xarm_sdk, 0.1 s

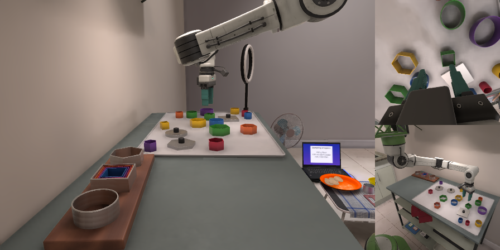R 712 -343 94, 0 1 -100, -13 -99 -1, 52. Base. Camera 446 818 289, 29 -92 -25, -96 -29 -3
arm.set_servo_cartesian([711.9, -343.4, 93.5, -179.5, 0.1, -7.3])
arm.set_gripper_position(468)
base.move(0.0, 0.0, 0.0)

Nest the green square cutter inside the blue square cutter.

arm.set_servo_cartesian([710.1, -369.8, 71.1, -180.0, 0.2, -8.8])
base.move(0.0, -0.1, 0.0)
